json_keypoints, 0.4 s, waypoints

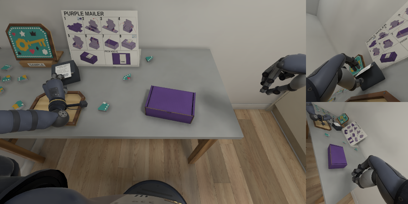R 448 -258 294, 11 13 -98, 63 76 17, 0, tips 15 38 124, 24 50 126, 6 51 126, -10 40 66, -21 39 59. L 518 546 86, 71 46 -53, -44 -29 -85, 29, tips 15 -25 124, 24 -69 125, 6 -69 125, -10 -40 66, -22 -39 60. Base. Camera 121 13 603, 57 11 -81, 19 -98 0
{"right": {"points": [434.3, -273.8, 412.6, 441.5, -265.3, 292.7, 454.0, -250.1, 296.2], "thumb": [15.1, 37.8, 124.3], "index": [23.8, 50.2, 125.7], "middle": [5.9, 51.0, 125.5], "ring": [-9.6, 40.2, 66.3], "little": [-21.2, 38.9, 59.4]}, "left": {"points": [432.5, 490.4, 150.0, 506.7, 538.6, 65.4, 528.6, 553.0, 107.0], "thumb": [15.3, -24.7, 124.3], "index": [24.0, -68.8, 125.3], "middle": [6.1, -69.0, 125.4], "ring": [-9.7, -40.0, 66.1], "little": [-21.6, -39.2, 59.5]}, "base": [0.0, 0.0, 0.000]}

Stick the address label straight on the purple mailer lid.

{"right": {"points": [435.4, -273.5, 412.2, 442.4, -265.0, 292.2, 454.9, -249.9, 295.7], "thumb": [16.5, 52.0, 119.6], "index": [22.4, 44.5, 122.8], "middle": [5.9, 44.8, 122.0], "ring": [-9.6, 40.2, 64.3], "little": [-21.1, 39.4, 58.4]}, "left": {"points": [435.3, 491.0, 148.6, 509.4, 539.1, 63.7, 531.4, 553.6, 105.5], "thumb": [15.4, -24.5, 124.3], "index": [23.8, -68.3, 125.2], "middle": [6.2, -69.0, 125.3], "ring": [-9.8, -40.4, 65.9], "little": [-20.9, -39.1, 59.5]}}
